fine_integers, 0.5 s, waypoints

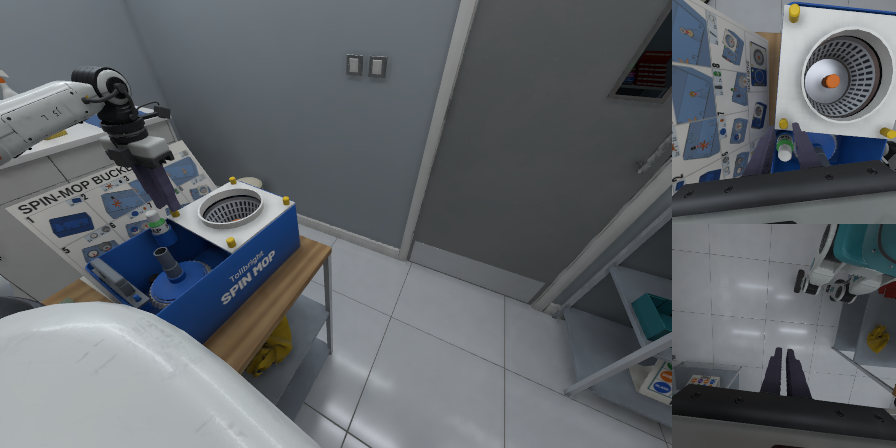R 361 -280 310, 0 2 -100, -6 100 2, 9. L 312 672 217, 0 1 -100, 29 -96 -1, 32. Base. Head 34 40. Camera 140 48 569, 63 43 -65, 56 -83 0
36139,-27971,30984,1019,-31390,-240,869,31188,67241,21676,-30982,-4651,-79,3166,0,0,0,5990,7011

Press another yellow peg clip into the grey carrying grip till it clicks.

36135,-27971,30982,1022,-31391,-243,934,31147,67272,25672,-31025,-4654,35,3166,-21,0,1,5984,7013
